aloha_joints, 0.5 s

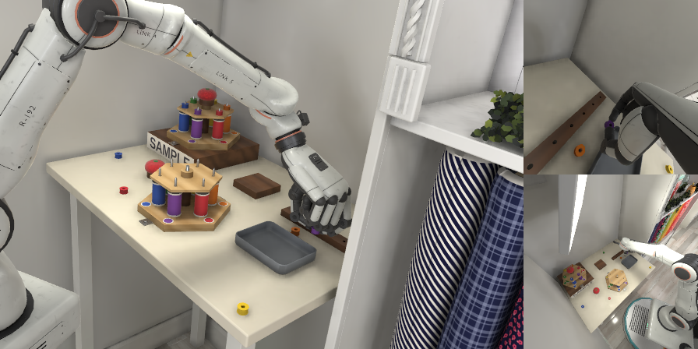R joints 32 25 94 -61 65 77, 532 -432 44, 0 0 -100, -22 -98 0, 4, tips 24 46 154, 26 82 156, 9 62 93, -14 58 83, -30 58 75. Torso joints 422. Camera -412 -619 587, 86 30 -41, 37 -92 12
[0.554, 0.445, 1.645, -1.072, 1.134, 1.349, 0.03, 0.024, 0.046, 0.154, 0.026, 0.082, 0.156, 0.009, 0.062, 0.093, -0.014, 0.058, 0.083, -0.030, 0.058, 0.075, 0.422]

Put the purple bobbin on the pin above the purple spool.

[0.414, 0.181, 1.887, -1.073, 1.168, 1.335, 0.00, 0.026, 0.055, 0.151, 0.027, 0.074, 0.152, 0.009, 0.064, 0.090, -0.014, 0.060, 0.080, -0.030, 0.059, 0.072, 0.422]
